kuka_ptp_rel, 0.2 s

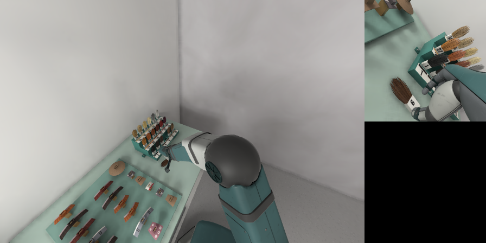R joints -60 33 112 -5 -26, 350 496 41, 28 -4 -96, 17 99 1, 20, tips 15 23 124, 15 71 126, 6 43 74. Torso joints 478. Base. Head 28 42. Camera 14 213 727, 66 35 -67, 47 -88 0

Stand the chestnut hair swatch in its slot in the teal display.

PTP_REL {A1 -0.03, A2 0.56, A3 -0.24, A4 0.06, A5 0.50}
GRIP(19.2)
